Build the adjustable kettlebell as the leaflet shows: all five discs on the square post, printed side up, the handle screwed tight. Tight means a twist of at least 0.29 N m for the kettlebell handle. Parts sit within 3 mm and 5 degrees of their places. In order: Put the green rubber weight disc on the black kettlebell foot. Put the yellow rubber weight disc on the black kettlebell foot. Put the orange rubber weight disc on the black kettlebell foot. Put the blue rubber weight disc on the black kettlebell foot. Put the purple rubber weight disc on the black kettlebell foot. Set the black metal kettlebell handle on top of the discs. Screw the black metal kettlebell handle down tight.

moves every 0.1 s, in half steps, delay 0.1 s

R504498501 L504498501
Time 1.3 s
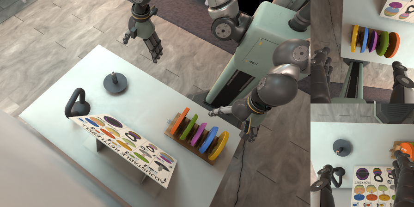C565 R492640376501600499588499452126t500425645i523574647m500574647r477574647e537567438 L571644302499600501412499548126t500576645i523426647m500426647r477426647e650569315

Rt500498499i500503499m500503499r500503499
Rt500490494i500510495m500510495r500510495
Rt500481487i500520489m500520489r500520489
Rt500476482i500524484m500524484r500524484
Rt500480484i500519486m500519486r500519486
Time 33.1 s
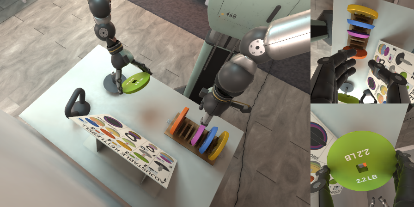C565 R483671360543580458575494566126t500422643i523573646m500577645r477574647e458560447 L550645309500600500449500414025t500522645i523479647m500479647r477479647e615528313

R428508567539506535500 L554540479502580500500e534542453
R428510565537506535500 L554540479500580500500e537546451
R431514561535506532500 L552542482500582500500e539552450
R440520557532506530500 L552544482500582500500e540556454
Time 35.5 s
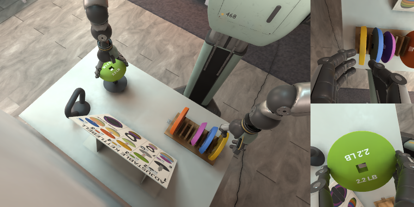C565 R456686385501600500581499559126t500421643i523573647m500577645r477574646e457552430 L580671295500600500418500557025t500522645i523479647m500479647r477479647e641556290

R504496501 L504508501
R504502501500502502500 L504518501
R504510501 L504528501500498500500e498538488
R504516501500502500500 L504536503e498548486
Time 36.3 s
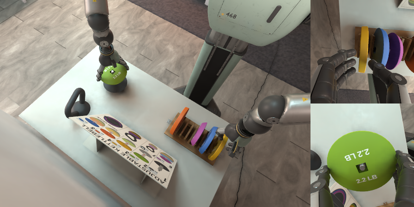C565 R456694385500600501582499557126t500421643i523573647m500577645r477574646e455558428 L580682295500600500417500556025t500522645i523479647m500479647r477479647e640565287

R504546499 L504520501
R506550499 L504516501
R507550497 L504510501
R507542497498498500500 L502504500
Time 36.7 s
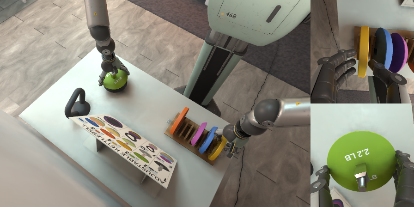C565 R456708385500600501582499557126t500421643i523573647m500577645r477574646e451570423 L580686295501600500417500556025t500522645i523479647m500479647r477479647e639569286

R507532497
R507520497
R507508497
R507500497
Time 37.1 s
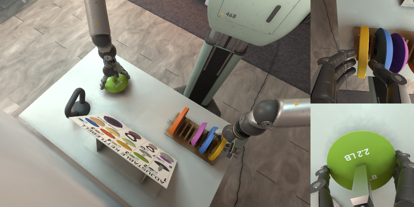C565 R456714385500600500582500557126t500421643i523573647m500577645r477574646e450574420 L580686295500600500417500556025t500522645i523479647m500479647r477479647e638569286

Rm500477507r500479506 L504500501
hold
hold
R507498497500500500500
hold
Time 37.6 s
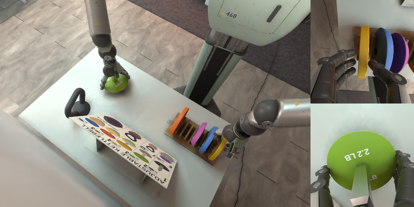C565 R456714385500600500582500557126t500421643i523573647m500577645r477574646e450574420 L580687295500600500417500556025t500522645i523479647m500479647r477479647e638569286

hold
Rt500521507i500489504m500489504r500489504 Lt500497500i500504500m500504500r500504500
R507496497t500501500i500500501m500500501r500500501 Lt500496500i500506500m500505500r500505500
Rt500499500i500501500m500501500r500501500 Lt500496500m500505500r500505500
R507494497 Lt500496500i500506500m500505500r500505500
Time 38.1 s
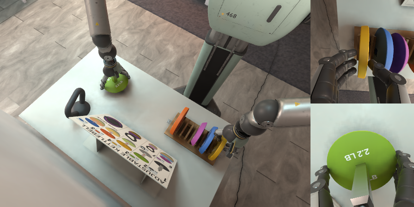C565 R456714385500600500582500557126t500420643i523575646m500578645r477575646e450574420 L580687295500600500417500556021t500520645i523482647m500481647r477482647e638569286

Rt500500501m500500499r500500499 Lt500496500i500506500m500505500r500505500
R504492501t500500499i500500499r500501499 Lt500501500i500503500m500505500r500506500
Rt500497497i500504497m500505496r500505497 Lt500499499i500502499m500501499r500501499
R502492502t500494495i500509494m500507495r500508495 Lt500485494i500507497m500506497r500506497
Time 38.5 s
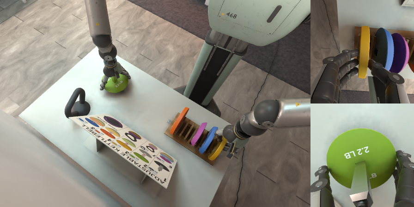C565 R456713384500600500582500558126t500418642i523576646m500579644r477576646e451573420 L580686295500600500417500556015t500519645i523486647m500486647r477486647e639569286

R502484502t500491494i500512492m500510493r500510493 Lt500472487i500514494m500512495r500512494
R502470502t500491493i500511492m500510492r500511492 Lt500466480i500518491m500517492r500518492
R501446504t500490493i500511493m500512493r500512492 Lt500468481i500519491
R502426502t500492494i500508495m500508495r500509494 Lt500468481m500518492r500519492
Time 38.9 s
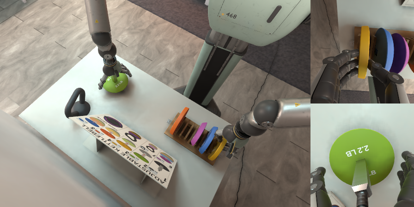C565 R456710384500600500582500558126t500411637i523587638m500588637r477586639e451571422 L580687295500600500417500556012t500516644i523487647m500487646r477487646e638569286

R507420497498500498500m500503498
R513422494495500495500e517450531 L502496500
R523434484488498488500e518456538 L502492500
R533448471481496481500e514474537 L502486500
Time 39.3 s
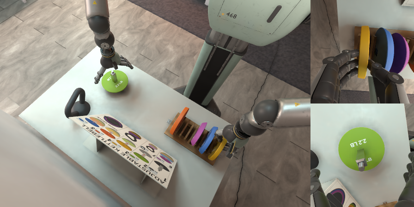C565 R458694383502600497582500558126t500404631i523594634m500595633r477594634e454561431 L580687295501600500417500556011t500516644i523487647m500487646r477487646e638569286

R542462465478494476500 L502470502
R545468463476494474500 L500452502
R547472463474494473500 L500436502
R547472461472494475500 L502414500
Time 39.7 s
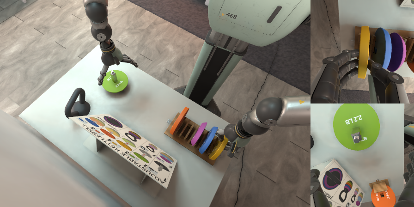C565 R466684375519597482579496561126t500404631i523594634m500595633r477594634e457557439 L580682295501600500417500556011t500516644i523487647m500487646r477487647e640566286

R547474459472494475500 L502398500
R547472459474494473500 L502392500e520438524
R547474459474494473500 L502390500500498500500e522438526
R547474459474496473500 L500390502e522444526
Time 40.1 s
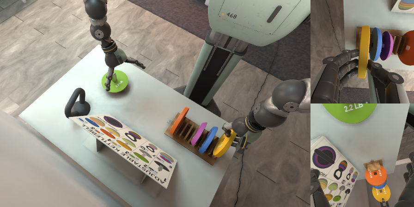C565 R477678364540584464574493567126t500404631i523594634m500595633r477594634e457562446 L580661295500600500417500556011t500516644i523487647m500487646r477487647e646551291

R548474457474496473500 L491396507e509446528
R547474459472494475500 L480406511e491450527
R547474459472494475500 L456430521500502500500e462462520
R548474457474494473500 L432456533e435476513
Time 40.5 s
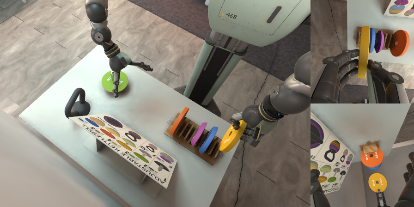C565 R486672356555568452571493570126t500404631i523594634m500595633r477594634e456569448 L578642296500600500417500556011t500516644i523487647m500487646r477487647e647543296

R546476457474494473500 L416480541e415490512
R548476457472494475500 L410490544500502500500e407498513
R550474458472494475500 L407494545e404502516
R550474458474494473500 L411496546500502502500e407504523
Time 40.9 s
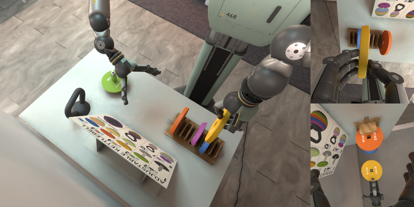C565 R496667346569545443566494575126t500404631i523594634m500595633r477594634e455584451 L560638304501600500418501557011t500516644i523487647m500487646r477487647e630540298

R552474458474494473500 L411496546e408506529
R552472458474496475500 L411494546500502502500e407508533
R549476460476496476500 L414494542e412508538
R545478463477494478500 L420496539e422510540
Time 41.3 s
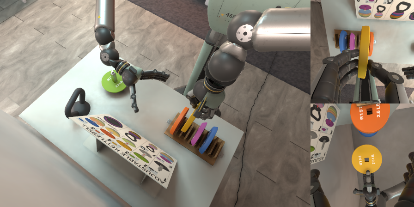C565 R507660336577519440562497578126t500404631i523594634m500595633r477594634e458606451 L540638314501600500419501558011t500516644i523487647m500487646r477487647e610541304

R535482471483496483500 L442494531500502502500e442508533
R523486482488498490500 L464492518e464504522
R515492492 L488492508e482502513
R508496499 Le495500505
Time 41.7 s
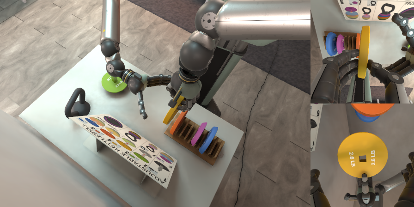C565 R513657329581501441559500581126t500404631i523594634m500595633r477594634e461621447 L525639321501600500419501559011t500516644i523487647m500487646r477486647e597543311

R504498503500500500500
hold
R504498501t500504502i500499500m500498501r500498501
R509498497t500507505i500496503m500495504r500495504 Lt500469482r500520490
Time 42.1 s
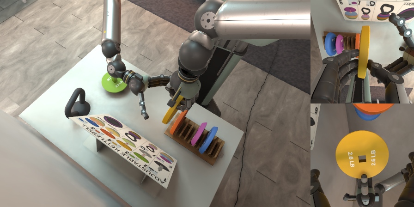C565 R514656329581500441559500581126t500404631i523594634m500595633r477594634e462622446 L525639321500600500419500559011t500516644i523487647m500486646r477486647e597544311

R515498494t500505504i500495503m500495504r500495504
R524496488i500495503m500496503r500496503
R532496481502502502500t500504503m500497502r500494504
R536496478t500505503i500495503m500494503r500494504
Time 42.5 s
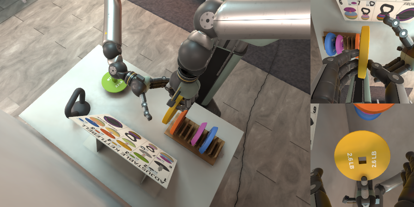C565 R516656327581500441559500581126t500409635i523590636m500590637r477589637e462624445 L525639321500600500419500559011t500516644i523487647m500487646r477487647e597544311

R534496479t500505503i500496503m500493504r500494504
R527496484500500502500t500504503i500496503m500494504r500495504
R520498491i500497503r500495503
Rt500502502i500496503m500496503r500494504
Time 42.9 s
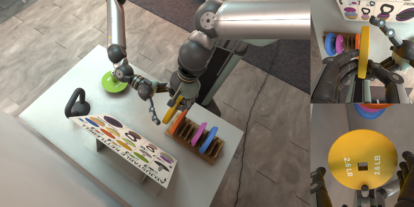C565 R523656322580501440560500580126t500414638i523585639m500584640r477583642e463628442 L525639321500600500419500559011t500516644i523487647m500487646r477487647e597544311

Rt500504503i500495503m500496503r500493504
Rt500505503i500494503m500495503r500494503
Rt500506504i500495503m500500499r500498501
Rt500501500i500496502m500501499
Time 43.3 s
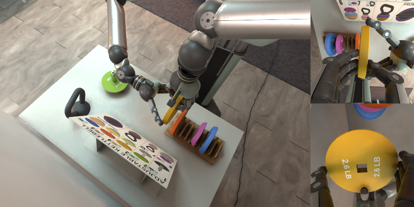C565 R524656322580501440560500580126t500416640i523580643m500581643r477578645e464629441 L525639321500600500419500559011t500516644i523487647m500487646r477487647e597544311

Ri500496502
R504498501i500496503
Rt500509504i500498501m500497501r500493503
Rt500524509i500490503m500489504r500485505
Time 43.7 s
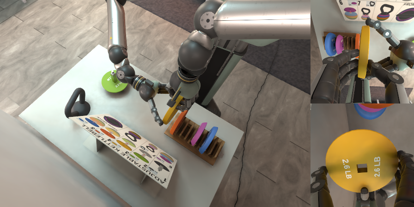C565 R524656322580501440560500580126t500417640i523577645m500582642r477578645e464629441 L525639321500600500419500559011t500516644i523487647m500487646r477487647e597544311

Rt500538511i500482505m500482507r500477507
Rt500542510i500480506m500480507r500475507 L504498503t500476488i500515494m500514495r500515494
Rr500475507 L502496502t500491497i500505498m500505498r500505498
Lt500501500i500499500m500499500r500499500
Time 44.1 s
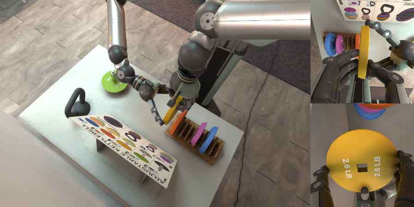C565 R524656322580502440560500580126t500420642i523576645m500580643r477577645e464629441 L525640321501600500419501559012t500516644i523486647m500486647r477486647e597544311

L504490503
Lt500501500
L504494503i500500499m500500499r500500499
L504494503t500503499i500498499m500498499r500498499
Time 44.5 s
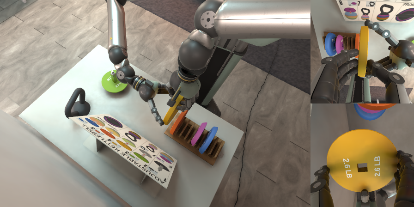C565 R524657322580501440560500580126t500420643i523576645m500580643r477577645e464629441 L525639321500600500419500559016t500518645i523484647m500484647r477484647e597543311

R504496501 L504486503t500505499i500495499m500495499r500494499
R502502502 L504480503t500505500i500495499m500495499r500494499
R496512510503500505500 L506474503t500503501m500495500r500496500
R485518518507502509500 L510472502t500501501m500498501r500499501
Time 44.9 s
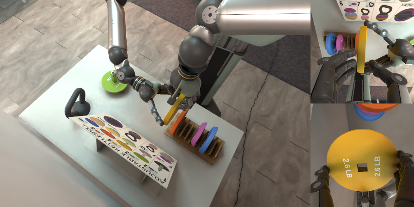C565 R523658322580502440560500580126t500420643i523576645m500580643r477577645e464629441 L525636321500600500419500559025t500522644i523479646m500479646r477479646e597542312

R465518537515502519500 L513488504i500500501m500500501
R446514554522500528500 L515508505500498500500r500501500
R432510566527500535500 L515526507
R427508571530502540500 L515534505i500501500m500501500
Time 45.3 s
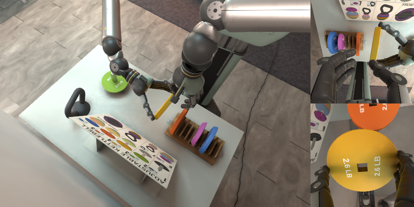C565 R514664331578523441560499580126t500420643i523576645m500580643r477577645e460618446 L527635322500600500419500558027t500523645i523478647m500478647r477479647e599541312

R425506571532502540500 L515538505
R427506571532502540500 L517538505
R427506573530502540500 L517538505
R427506573530500540500t500539509i500480506r500474507 L515536505500498502500
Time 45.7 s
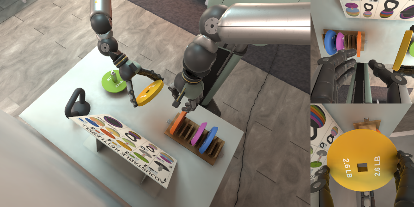C565 R497668346564558450562499578126t500420643i523576645m500580643r477577645e455590451 L529644322501600500419500558026t500523645i523479647m500479647r477479647e599545309

R429506573532500538500 L515536505
R425506571532502540500 L517538505
R427506571530502540500 L515538505
R427508571532502540500 L515538505
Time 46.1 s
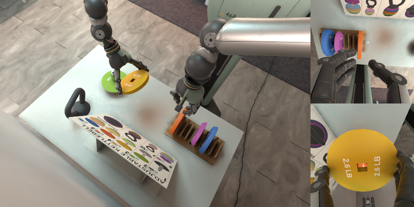C565 R481672362542584466563499577126t500420643i523576645m500579643r477576646e457570451 L532652323500600500418500558026t500523645i523479647m500479647r477479647e599550306

R429508571532502540500 L515536505500498500500
R432510568532500538500 L515536505e492518497
R436512564531500536500 L515536505
R444518557525502533500 L515536507
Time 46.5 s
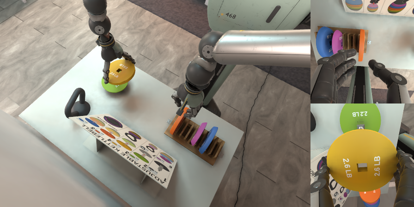C565 R465676377516598488564499577126t500420643i523576645m500579643r477576646e458562448 L534661324500600500418500557026t500523645i523479647m500479647r477479647e599554304

R458524544518502525500 L515536505
R475530528513500516500e487520480 L515534505
R489524514 L512524504
R497514506 L510514502
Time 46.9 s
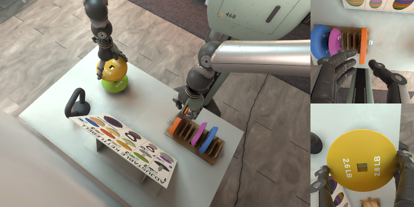C565 R456684385500600500564500577126t500420643i523576645m500579643r477576646e456564444 L537669324500600500418500557026t500523645i523479647m500479647r477479647e598559302

R502500502 L508506503
hold
R504490501
hold
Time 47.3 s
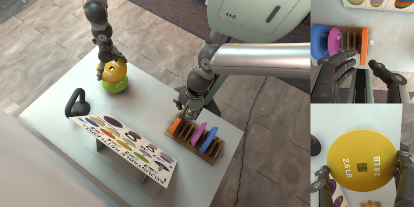C565 R456686385500600500565500576126t500420643i523576645m500579643r477576646e455566443 L537671325500600500418500557026t500523645i523479647m500479647r477479647e598560302

hold
R504494503 L502504500
R504498503498502502500 L502514502
R504506503 L503526505
R504512501498502502500 L503534505
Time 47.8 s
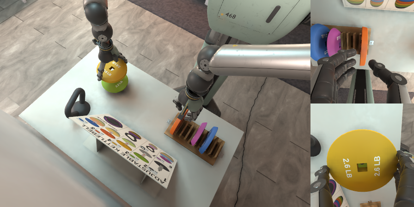C565 R456686385500600500565500576126t500420643i523576645m500579643r477576646e455567443 L537672325500600500418500557026t500523645i523479647m500479647r477479647e597561302

R506518501 L501536504
R504522499 L501534504
R506532501 L503530505
R504538501e493536493 L504524501
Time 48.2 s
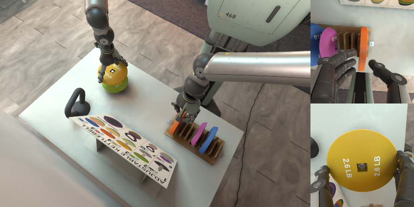C565 R456692385499600499566501575126t500420643i523576645m500579643r477576646e454573444 L537680325500600500418500557026t500523645i523479647m500479647r477479647e595567302

R504544499e491518472 L504520501
R505546497500498500500t500538509m500480507r500473507 L504518501
R506540499 L504514501
R507528497 L506508501
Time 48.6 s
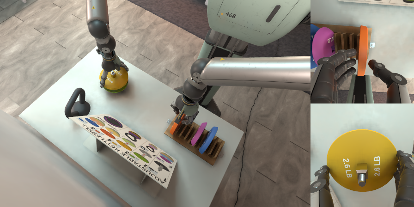C565 R456704385499600500566501575126t500420643i523576645m500579643r477576646e452578438 L537685325500600500418500557026t500523645i523479647m500479647r477479647e594570302

R507512497
R507500497
R506498499
L502500500
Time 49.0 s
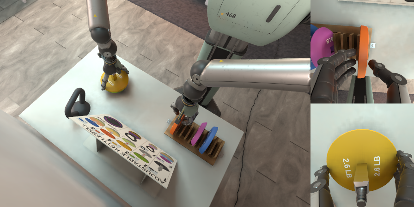C565 R456709385498600499566502575126t500420643i523576645m500579643r477576646e451578433 L537686326500600500418500557026t500523645i523479647m500479647r477479647e593571302

hold
hold
Rt500528508i500486504m500485505r500480506 Lt500498500i500502500m500502500r500502500
R506496499t500509504i500495502m500495502r500493503 Lt500495500i500506500m500505500r500505500
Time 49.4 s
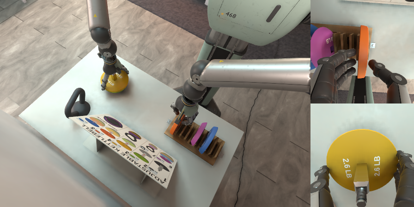C565 R456709385498600499566502575126t500420643i523576645m500579643r477576646e451578433 L537687326500600500418500557026t500523645i523479647m500479647r477479647e593571302

R506494499t500499500i500501500m500501500r500501500 Lm500505500
Lt500495500i500506500m500505500r500505500
R504492499t500500499i500501499m500501499r500500499 Lt500495500i500506500m500505500r500505500
R504492499r500500499 Lt500498500i500501500m500505500r500505500
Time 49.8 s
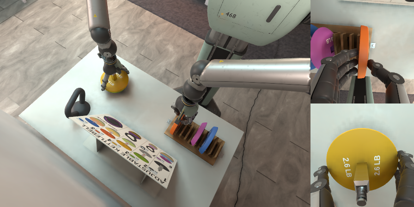C565 R456708385499600499565501576126t500417642i523578645m500581643r477578645e451578433 L537687325500600500418500557016t500518645i523484647m500484647r477484647e593571302

R504492501t500497498i500502498m500503498r500503498 L502498500i500502499m500501499r500500499
R502490502t500492495i500506496m500507495r500507496 Lt500486494i500508496m500507497r500506497
R501482504t500491494i500511492m500510493r500509494 Lt500474486i500515493m500513494r500513494
R501470504t500491493i500512491m500512492r500511492 Lt500466479i500519491m500518492r500518492
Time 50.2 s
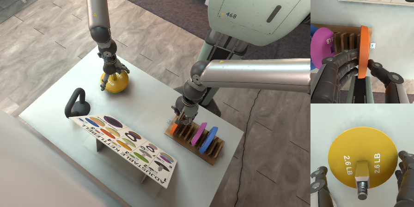C565 R456707384499600499565501576126t500414639i523582642m500586639r477582642e451578434 L537687325500600500418500557013t500517645i523486647m500486647r477486646e593571302

R504448503t500491493i500513492m500513492r500511492e511528565 Lt500467480i500519492r500517493
R511428498496500497500t500493494i500508495e523578595 Lt500468481
R523424486492500488500i500503498m500504497
R537430474485500479500m500499500e527580555 Lm500518492
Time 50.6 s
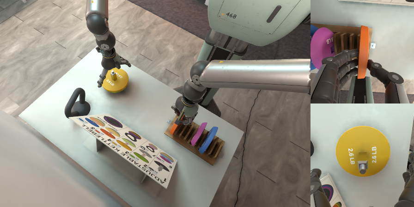C565 R457695383501600497565502576126t500405632i523595633m500599631r477593634e454587449 L537687325500600500418500557011t500515644i523486646m500486646r477486646e593571302

R551440460479498470500t500499499m500498501r500501499e519542534 L502492500
R562452448472498461500m500498501e513522520 L502486500
R567458442469498458500m500498501e510522512 L502472500
R567460440467498458500 L502454502
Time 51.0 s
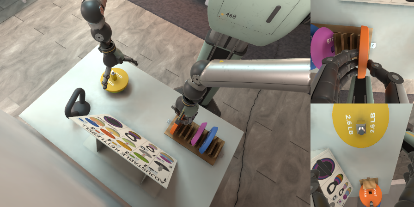C565 R468683373525595479565500576126t500404631i523593634m500596632r477593634e459600458 L537686325501600500418501557011t500515644i523486647m500486646r477486646e593571302

R569460441467498458500 L502436502
R569460441467498458500 L502424502
R569462441467498458500 L502404500
R569462439465498456500 L502394500
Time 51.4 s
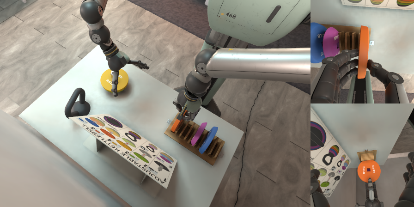C565 R483674359551575459563499578126t500404631i523593634m500595633r477593634e462606460 L537673326500600500418500557011t500515644i523486647m500486646r477486646e596564302

R569462439465498456500 L502392500
R569464439467498458500 L502394500e519438517
R569464437467498458500 L494394499e517440521
R569464437467498458500 L487404496e508450526
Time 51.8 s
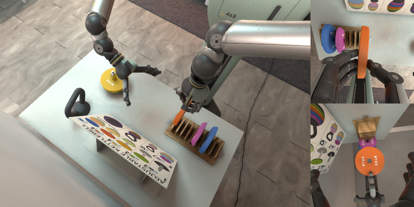C565 R498666345572544446561499579126t500404631i523593634m500595633r477593634e463614458 L537651325500600500418500557011t500515644i523486647m500486646r477486646e602550304

R569466439467498458500 L467428488500502500500e487468530
R564468444470498462500 L452452482500504500500e468484531
R548476457476500472500 L454476484e465496527
R531484473485500481500 L467490488500502500500e470502519
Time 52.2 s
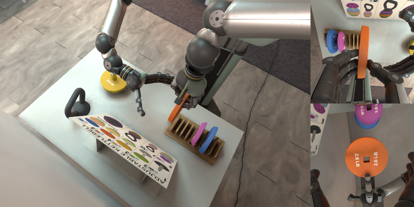C565 R512658331581508441559500581126t500404631i523593634m500595633r477593634e470633450 L528639322500600500419500558011t500515644i523486647m500486646r477486646e600543309

R520490489493500491500 L487494496e482504511
R510494500 L500492500e493500505
Le497498504
hold
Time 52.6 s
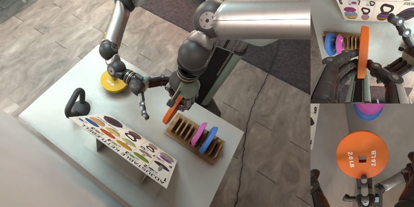C565 R514656329581500441559500581126t500404631i523593634m500595633r477593634e473639447 L525639321501600500419501559011t500515644i523486647m500486646r477486646e597544311

Lt500469482r500518492
hold
L502492502
hold
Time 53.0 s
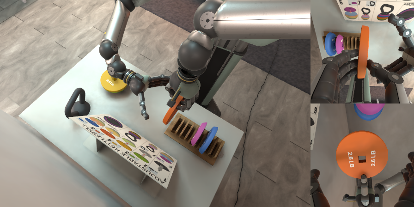C565 R514656329581500441559500581126t500404631i523593634m500595633r477593634e473639447 L525639321501600500419501559011t500515644i523486647m500486646r477486646e597543312

hold
hold
R509498497t500502502i500496503m500496502r500496503
R515498492t500504504i500494504m500495504r500494504
R525496486i500495504m500495504r500495504
